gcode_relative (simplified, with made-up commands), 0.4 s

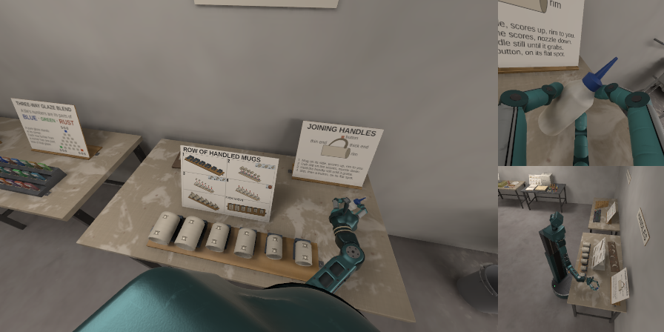R 649 -22 101, 95 -5 -31, -11 -98 -17, 45, tips 0 -36 152, 24 14 152, -25 15 151. Base. Head 42 48. Camera 89 53 766, 50 45 -74, 67 -74 0

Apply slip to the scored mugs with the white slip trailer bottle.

G91 G1 X39.7 Y-57.8 Z2.6 A-14.5 B-8.5 C-7.9 S30.4
